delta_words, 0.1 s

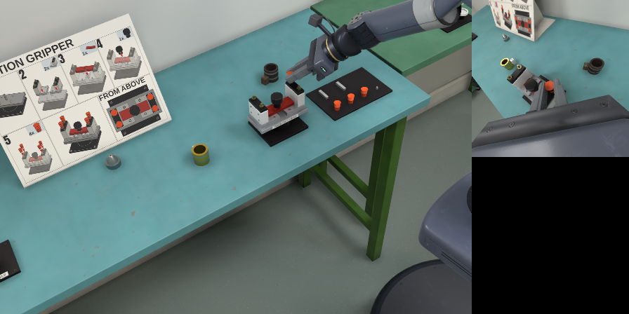R 64 896 1106, -76 63 14, 18 0 98, 16. Base. Camera 1030, -6 73 68, 100 9 0

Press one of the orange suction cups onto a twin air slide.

R up 2 near 1 tipright 1 close 16 B500500500
